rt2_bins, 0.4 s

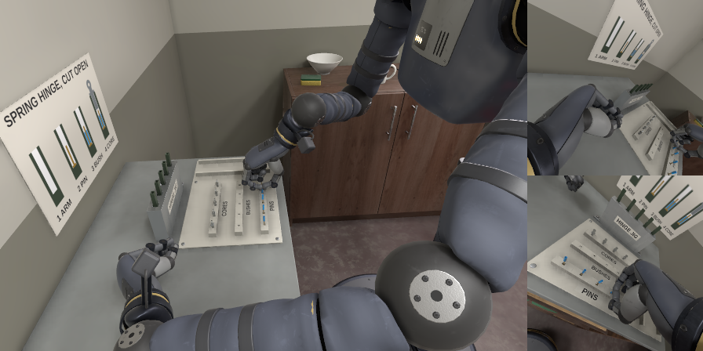R 413 -68 18, 1 1 -100, 100 -3 1, 0, tips 17 39 105, 19 51 106, 6 43 73, -10 40 65, -22 39 58. L 591 139 68, -37 -86 -34, -92 40 0, 0, tips 14 -39 123, 22 -48 125, 4 -49 125, -12 -51 122, -28 -53 110. Base. Camera 436 547 499, -4 -81 -58, -100 7 -3

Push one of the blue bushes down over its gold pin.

0 128 128 124 128 128 128 255 128 128 128 128 128 128 128 128 128 128 128 128 128 128 128 128 128 128 128 128 128 255 128 128 128 128 128 128 128 128 128 128 128 128 128 128 128 128 128 128
